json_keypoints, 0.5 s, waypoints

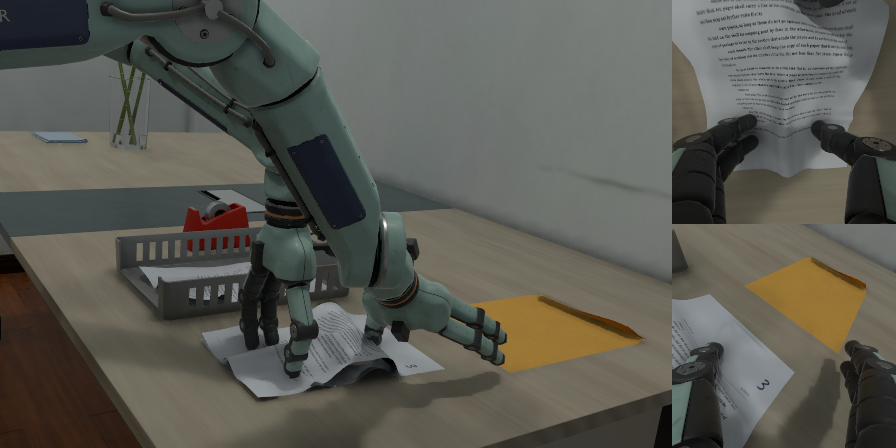R 900 -97 785, 70 32 -64, 54 -82 18, 152, tips 0 -92 177, 15 90 178, -15 90 178. L 695 -13 773, 0 1 -100, -4 -100 -1, 70, tips 0 47 177, 15 -45 179, -15 -46 179. Camera 221 -833 1191, 54 80 -24, 84 -54 9
{"right": {"points": [816.1, -135.8, 861.5, 853.0, -26.4, 769.4, 946.8, -167.5, 800.4], "thumb": [0.0, -92.0, 176.6], "index": [15.2, 90.3, 178.2], "middle": [-15.2, 90.3, 178.2]}, "left": {"points": [694.8, -13.7, 893.4, 693.0, -57.9, 773.1, 696.2, 32.3, 773.7], "thumb": [0.0, 47.2, 176.8], "index": [15.2, -44.7, 178.6], "middle": [-15.2, -46.4, 178.8]}}

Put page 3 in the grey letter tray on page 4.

{"right": {"points": [815.6, -135.1, 860.3, 851.8, -26.0, 767.4, 946.6, -166.3, 799.4], "thumb": [0.0, -94.4, 174.9], "index": [15.2, 90.1, 178.2], "middle": [-15.2, 90.1, 178.2]}, "left": {"points": [694.9, -12.7, 903.5, 693.0, -57.7, 783.5, 696.4, 32.1, 783.4], "thumb": [0.0, 46.8, 176.9], "index": [15.2, -44.8, 178.3], "middle": [-15.2, -46.2, 177.9]}}
